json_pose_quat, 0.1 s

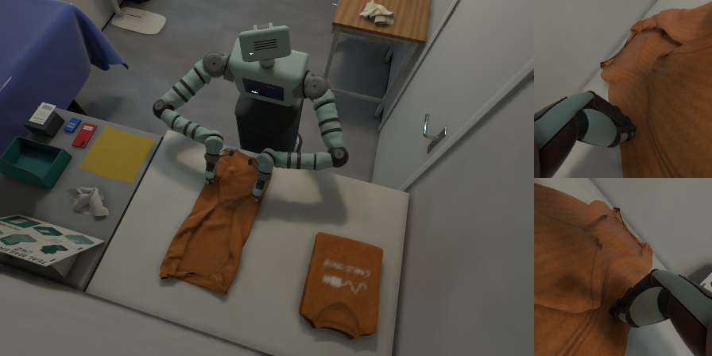R 551 -115 15, 15 1 -99, 99 1 15, 0, tips 11 39 103, 18 36 103, 4 39 105. L 569 101 16, 15 0 -99, -99 0 -15, 0, tips 14 -39 103, 20 -43 105, 6 -39 105. Base. Camera 1036 278 1315, -40 -11 -91, -29 96 1
{"right": {"position": [0.551, -0.115, 0.015], "rotation": [0.051, 0.702, 0.708, 0.056], "gripper": 0.000, "thumb": [0.011, 0.039, 0.103], "index": [0.018, 0.036, 0.103], "middle": [0.004, 0.039, 0.105]}, "left": {"position": [0.569, 0.101, 0.016], "rotation": [0.054, -0.705, 0.705, -0.054], "gripper": 0.000, "thumb": [0.014, -0.039, 0.103], "index": [0.020, -0.043, 0.105], "middle": [0.006, -0.039, 0.105]}, "base": [0.000, 0.000, 0.000]}

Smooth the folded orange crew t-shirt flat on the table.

{"right": {"position": [0.547, -0.115, 0.012], "rotation": [0.050, 0.702, 0.708, 0.056], "thumb": [0.015, 0.058, 0.093], "index": [0.015, 0.022, 0.096], "middle": [0.004, 0.033, 0.101]}, "left": {"position": [0.565, 0.102, 0.015], "rotation": [0.054, -0.708, 0.702, -0.054], "thumb": [0.016, -0.060, 0.093], "index": [0.016, -0.028, 0.097], "middle": [0.004, -0.033, 0.101]}}
